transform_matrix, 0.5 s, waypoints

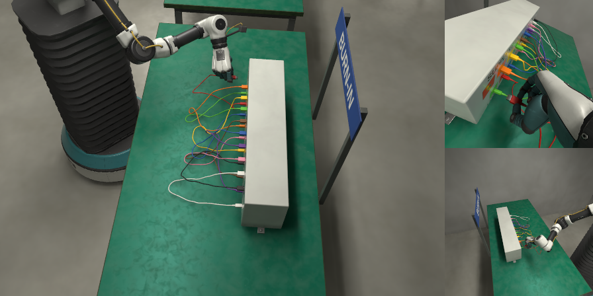R 336 -626 102, 22 -21 -95, -69 -73 0, 5, tips 18 31 108, 18 57 110, 7 45 62, -10 43 56, -22 42 51. Base. Camera -501 -1514 1344, 39 42 -82, 77 -64 3
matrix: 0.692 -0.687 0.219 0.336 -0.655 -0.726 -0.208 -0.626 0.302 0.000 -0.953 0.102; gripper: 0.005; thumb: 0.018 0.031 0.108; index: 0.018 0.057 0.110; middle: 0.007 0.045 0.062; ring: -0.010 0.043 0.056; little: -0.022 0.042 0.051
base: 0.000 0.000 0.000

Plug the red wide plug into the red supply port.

matrix: 0.664 -0.682 0.307 0.363 -0.617 -0.732 -0.290 -0.650 0.422 0.003 -0.906 0.108; gripper: 0.000; thumb: 0.017 0.038 0.103; index: 0.021 0.044 0.102; little: -0.021 0.041 0.051
